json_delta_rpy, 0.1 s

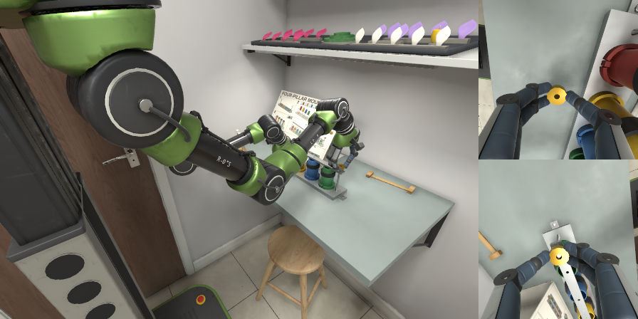R 724 -150 995, -2 -2 -100, -96 27 1, 20, tips 0 -19 145, 12 17 146, -12 19 147. L 634 76 904, 0 0 -100, 100 7 0, 20, tips 0 19 145, 12 -18 147, -12 -18 147. Base. Camera 51 -568 1484, 43 74 -52, 84 -54 -8

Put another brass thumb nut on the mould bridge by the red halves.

{"right": {"grip": 0.04}, "left": {"position": {"x": 4.2, "y": 6.4, "z": 15.2}, "rotation": {"roll": 0.0, "pitch": -0.5, "yaw": 0.5}, "grip": 0.04}}
